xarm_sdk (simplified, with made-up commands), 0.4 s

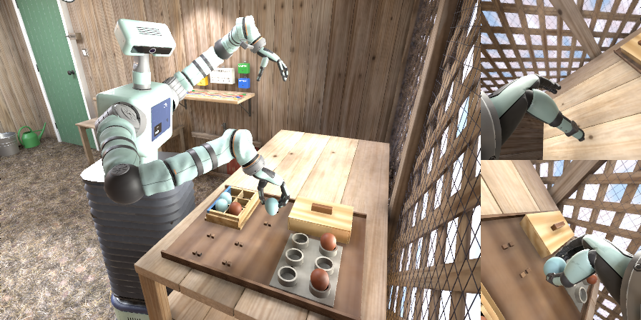R 567 -307 107, -1 -5 -100, 100 -2 -1, 33, tips 13 16 104, 18 61 105, 3 62 105. L 544 110 387, 0 0 -100, -100 0 0, 81, tips 13 10 103, 18 -89 104, 3 -90 105. Base. Camera 580 -972 550, -14 90 -42, 99 14 -2
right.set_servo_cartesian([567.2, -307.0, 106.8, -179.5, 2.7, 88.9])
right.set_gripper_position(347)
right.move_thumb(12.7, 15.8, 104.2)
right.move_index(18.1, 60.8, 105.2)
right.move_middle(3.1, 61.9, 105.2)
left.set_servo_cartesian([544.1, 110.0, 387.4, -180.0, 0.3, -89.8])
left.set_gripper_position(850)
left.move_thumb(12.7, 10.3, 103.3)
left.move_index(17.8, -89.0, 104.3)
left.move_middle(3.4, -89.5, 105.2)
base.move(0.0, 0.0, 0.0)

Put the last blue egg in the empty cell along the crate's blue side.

right.set_servo_cartesian([499.2, -239.5, 106.4, -179.2, 1.9, 105.8])
right.set_gripper_position(193)
right.move_thumb(13.5, 23.4, 103.3)
right.move_index(17.8, 56.8, 104.4)
right.move_middle(3.3, 59.4, 104.6)
left.set_servo_cartesian([543.9, 109.9, 387.5, -179.9, 0.3, -89.8])
base.move(-0.1, 0.0, 0.0)
